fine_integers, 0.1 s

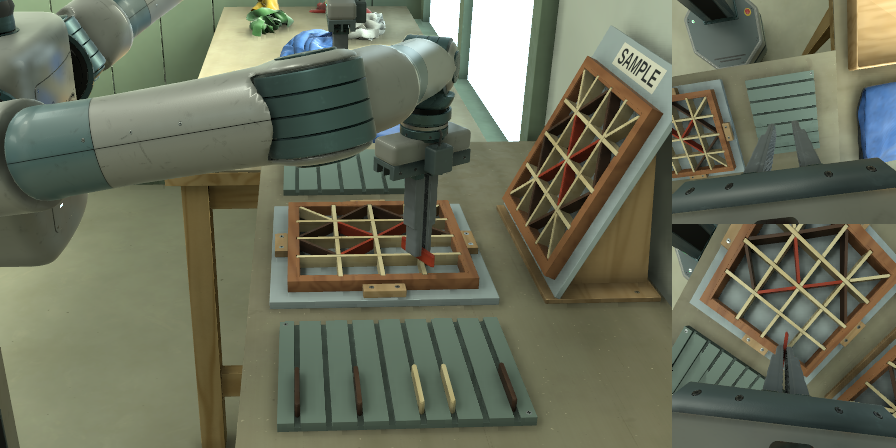R 620 -67 59, 0 0 -100, 87 50 0, 5. L 530 372 156, 0 0 -100, 0 100 0, 30. Camera 455 -1127 602, 4 90 -43, 100 -4 0
62010,-6731,5896,15719,27156,-52,478,53013,37153,15551,3,31400,-20,3010

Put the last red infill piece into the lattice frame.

60667,-1504,5503,13317,28476,32,0,53001,37154,15545,2,31400,-22,3010
